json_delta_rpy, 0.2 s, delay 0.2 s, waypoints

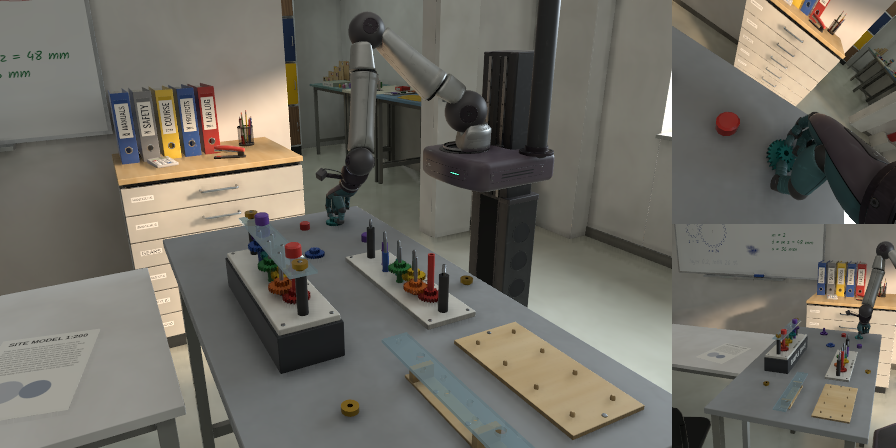R 404 -163 3, 10 0 -99, -3 -100 0, 13, tips 17 26 106, 18 64 107, 7 44 73, -10 40 65, -21 39 59. Base. Camera 1013 1205 532, -39 -86 -34, -91 42 -4

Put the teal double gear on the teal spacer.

{"arm": {"position": {"x": 0.0, "y": 0.0, "z": 30.0}, "rotation": {"roll": 0.0, "pitch": -0.2, "yaw": -0.3}, "grip": 0.00, "thumb": {"thumb_x": 1.0, "thumb_y": 5.0, "thumb_z": -1.0}, "index": {"index_x": 1.0, "index_y": -5.0, "index_z": -1.0}, "middle": {"middle_x": 0.0, "middle_y": 0.0, "middle_z": -4.3}, "ring": {"ring_x": 0.0, "ring_y": 0.0, "ring_z": -4.3}, "little": {"little_x": 1.4, "little_y": 0.0, "little_z": -4.3}}, "base": {"forward": -0.2, "left": 0.6, "turn_left": 0.0}}
